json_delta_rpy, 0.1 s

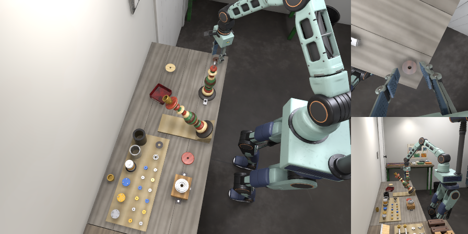R 408 -412 44, 0 0 -100, 61 -79 0, 55. Base. Camera 443 466 1077, 9 -42 -91, -97 -23 1

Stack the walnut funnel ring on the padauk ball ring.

{"arm": {"position": {"x": 0.1, "y": -0.1, "z": -5.1}}}
